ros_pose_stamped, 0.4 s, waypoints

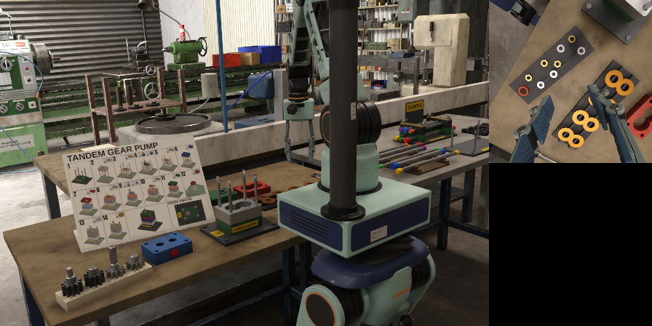R 432 -196 192, 0 0 -100, 65 76 0, 56. Base. Camera -723 800 608, 80 -54 -27, -57 -82 -5
pose: {position: {x: 0.4323, y: -0.1959, z: 0.1919}, orientation: {x: -0.344, y: -0.939, z: 0.001, w: 0.002}}
gripper: {position: 0.0559}
base: {forward: 0.0000, left: 0.0000, turn_left: 0.000}

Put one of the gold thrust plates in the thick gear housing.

pose: {position: {x: 0.5129, y: -0.1581, z: 0.1389}, orientation: {x: -0.131, y: -0.991, z: 0.002, w: -0.001}}
base: {forward: 0.0001, left: 0.0001, turn_left: 0.000}
